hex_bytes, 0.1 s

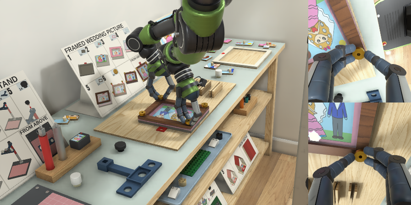R -22 631 1359, 0 100 1, -96 -1 27, 16, tips 0 -17 145, 12 16 146, -12 15 146. L 70 631 1145, 0 100 1, 57 1 -82, 16, tips 0 17 145, 12 -16 146, -12 -15 146. Base. Camera 684, -3 44 90, 100 8 0

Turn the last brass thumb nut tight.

8048068007FB809AA9FD28008008008008008008008008007FB7FF805807805AC0FDA800800800800800800800800800800800800
